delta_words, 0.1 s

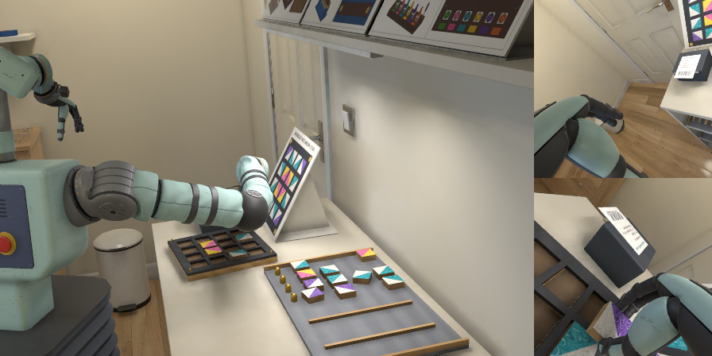R -117 655 1730, 0 100 0, -28 0 96, 35, tips 13 15 105, 18 62 106, 3 63 105. L -547 338 1646, 0 100 0, -24 0 -97, 81, tips 13 10 103, 18 -89 104, 3 -90 105. Base. Camera 717, -2 29 96, 100 8 0

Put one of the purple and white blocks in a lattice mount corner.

R left 21 down 3 away 13 tipaway 1 ccw 5 close 15t501514498i500491499m500495499 L right 0 B500500500
